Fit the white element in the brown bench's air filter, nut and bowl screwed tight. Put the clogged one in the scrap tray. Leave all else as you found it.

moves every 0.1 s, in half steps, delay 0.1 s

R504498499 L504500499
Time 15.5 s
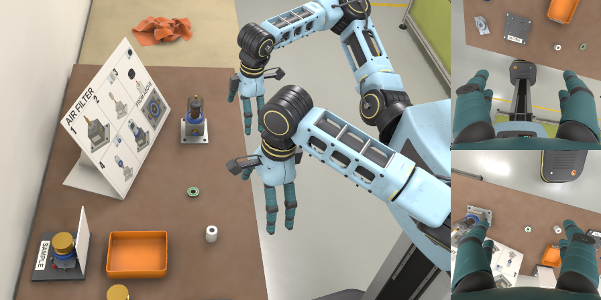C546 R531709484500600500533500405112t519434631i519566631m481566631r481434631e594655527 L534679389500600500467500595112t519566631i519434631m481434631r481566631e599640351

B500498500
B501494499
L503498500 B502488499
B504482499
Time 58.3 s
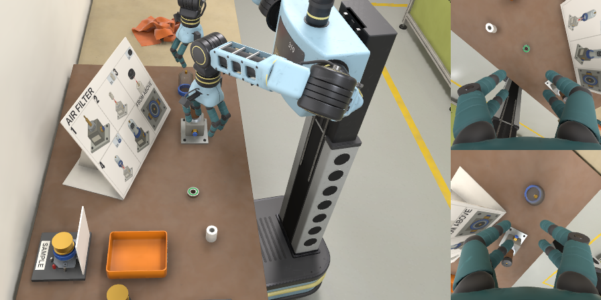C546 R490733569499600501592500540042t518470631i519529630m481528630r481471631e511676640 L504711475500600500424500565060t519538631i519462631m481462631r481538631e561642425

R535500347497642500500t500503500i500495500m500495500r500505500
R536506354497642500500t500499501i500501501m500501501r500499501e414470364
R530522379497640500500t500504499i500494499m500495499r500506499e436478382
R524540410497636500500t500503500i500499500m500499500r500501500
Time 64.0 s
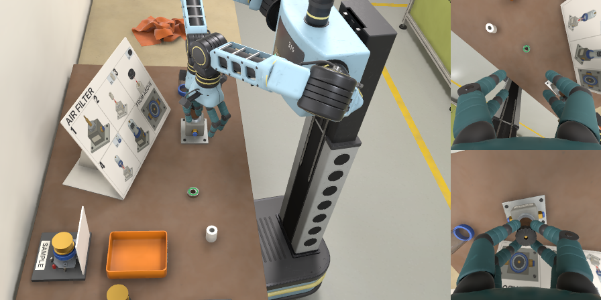C546 R497749537500600500490500401023t519480631i519519631m481519631r481481631e492675611 L504711475500600500424500565060t519538631i519462631m481462631r481538631e561642425

R502500499500506500500t499495501i500506501m500507501r500494501
R502500499500516500500t500497500i500504500r500496500
R501498502500554500500
R501498502500600500500
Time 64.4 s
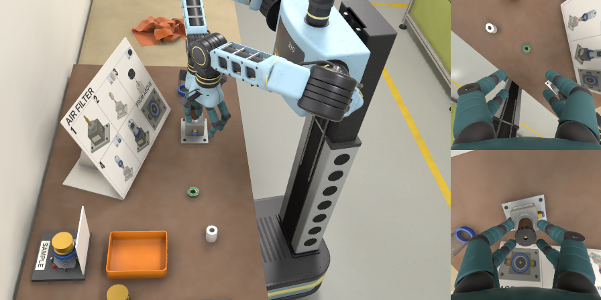C546 R497749537500600500480500402035t519474631i519526631m481526632r481475631e492675611 L504711475500600500424500565060t519538631i519462631m481462631r481538631e561642425

R501498502500634500500e500496497
R503500500500650500500
R503500500500656500500
R503500500500658500500
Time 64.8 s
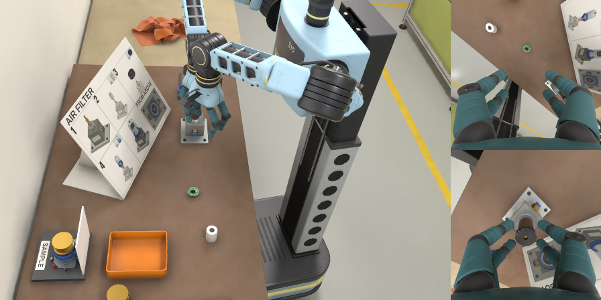C546 R497749537500600500424500435036t519474631i519526631m481526632r481474631e492675611 L504711475500600500424500565060t519538631i519462631m481462631r481538631e561642425

R501500502500660500500e500498500
R501498502500660500500
R501498502500660500500
R503498500500658500500
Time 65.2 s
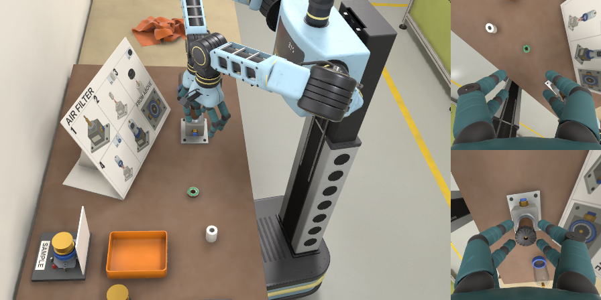C546 R497749537500600500404500527036t519474631i519526631m481526632r481474631e492675610 L504711475500600500424500565060t519538631i519462631m481462631r481538631e561642425

R503500500500658500500
R503500500500660500500e500496500
R503500500501660502500
R501500502501660502500
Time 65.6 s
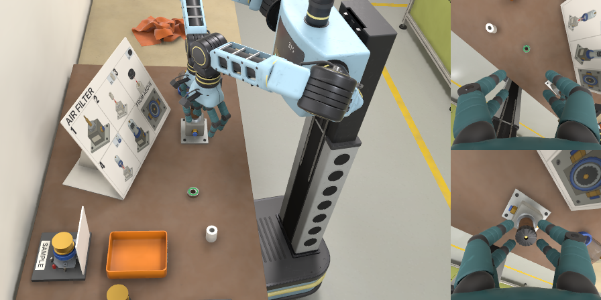C546 R497749537500600500460500591036t519474631i519526631m481526632r481474631e492675610 L504711475500600500424500565060t519538631i519462631m481462631r481538631e561642425

R501500502501658502500
R501500502498660501500
R503498500498660501500e500498500
R503498500500660500500
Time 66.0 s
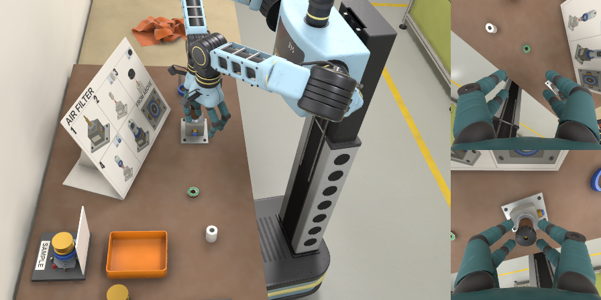C546 R497749537500600500545500589036t519474631i519526631m481526632r481474631e492675611 L504711475500600500424500565060t519538631i519462631m481462631r481538631e561642425

R503498500500658500500
R503500500500658500500
R501500502500660500500e500498500
R501500502500660500500t500501500i500498500m500498500r500501500
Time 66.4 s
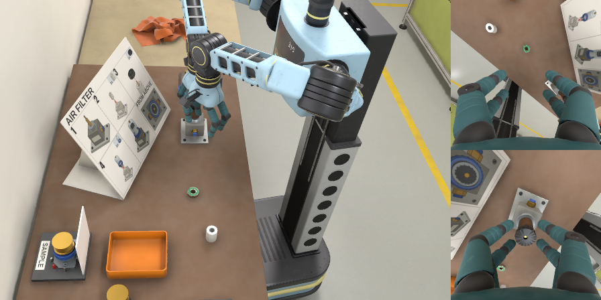C546 R497749537500600500597500523036t519474631i519526631m481526632r481474631e492675611 L504711475500600500424500565060t519538631i519462631m481462631r481538631e561642425

R501500502500660500500t500506499i500492498m500491498r500508498
R503500500500660500500t500505500i500495500m500495500r500505500
R503498500500660500500t500506499i500491498m500491498r500509498e500496500
R503498500500652500500t500513495i500480493m500481492r500519493
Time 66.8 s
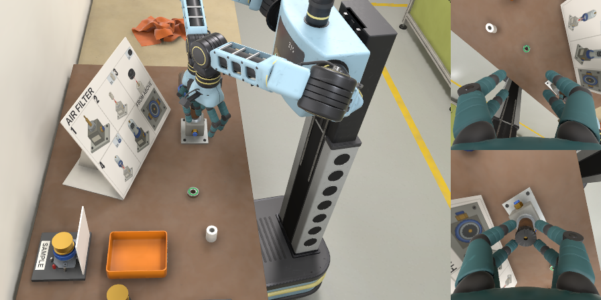C546 R497749537500600500580500440025t519479631i519520631m481520631r481480631e492675610 L504711475500600500424500565060t519538631i519462631m481462631r481538631e561642425

R501498502500610500500t499500500i500500501m500501500r500500501
R501500502500562500500t500497501i500505502
Rt500493503i500509503m500509503r500492503
Rt500497501m500505502
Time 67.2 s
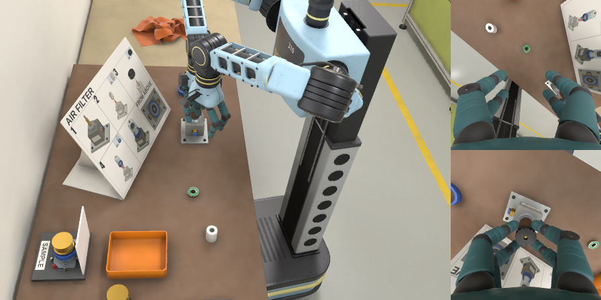C546 R497749537500600501543501410023t519480631i519519631m481519630r481481631e492675610 L504711475500600500424500565060t519538631i519462631m481462631r481538631e561642425

Ri500502500m500502501r500498500
hold
Rt500501500i500499500m500499500r500502500
Rt500506498i500490497m500490497r500510497
R503498500500498500500t500505500i500495500m500495500r500505500
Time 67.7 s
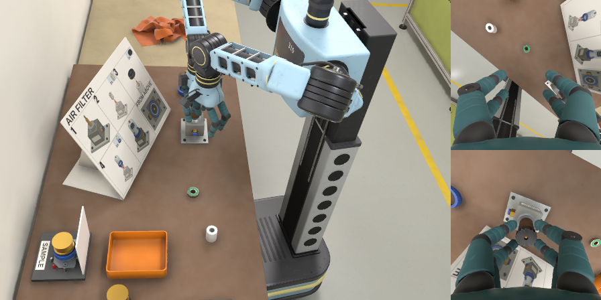C546 R497749537500600500542500409023t518480631i519519631m481520631r481481631e492675610 L504711475500600500424500565060t519538631i519462631m481462631r481538631e561642425

R503498500500494500500t500504500i500496500m500495500r500504500
R503498500500482500500t500502500i500496499m500496499r500504499
R503500500500444500500t500509496i500485493m500485493r500515493
R503500500500400500500t500515492i500476487m500475487r500525487
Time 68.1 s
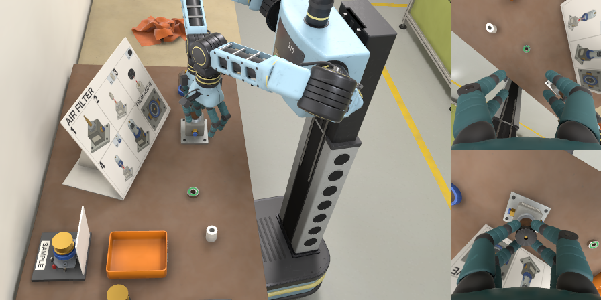C546 R497749537500600500552500414011t519486630i519513630m481514630r481486630e492675610 L504711475500600500424500565060t519538631i519462631m481462631r481538631e561642425

R501498502500366500500t500509496i500485493m500484493r500517493e500498500
R501498502500350500500i500486494r500516493
R501496502500344500500t500510496i500481490m500481490r500521489
R501498502500340500500t500512495i500477488m500477488r500525487
